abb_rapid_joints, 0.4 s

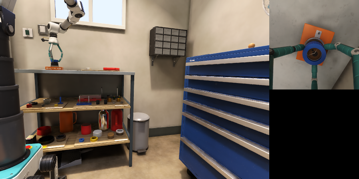R joints 88 16 -104 57 -84 76 -136, 648 -34 936, 0 0 -100, 100 -8 0, 55, tips 0 -34 199, 30 17 199, -29 18 199. Torso joints 442. Base. Camera -746 -489 849, 97 -21 -13, -21 -98 3
MoveAbsJ [88.2,16.3,-104.3,56.6,-83.6,76.3,-135.5], vmax, fine, tool0;
g_MoveTo 55.4;
Set_thumb [0.0,-33.7,198.6];
Set_index [30.1,17.1,199.3];
Set_middle [-28.9,17.8,199.2];
Set_torso [442.5];
Set_base [0.0,0.0,0.0];

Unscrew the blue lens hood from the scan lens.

MoveAbsJ [88.3,16.3,-104.6,56.6,-83.2,76.0,-103.8], vmax, fine, tool0;
g_MoveTo 61.8;
Set_thumb [0.0,-38.1,198.7];
Set_index [33.7,19.1,199.3];
Set_middle [-32.8,19.9,199.3];
Set_base [-0.1,0.0,0.0];
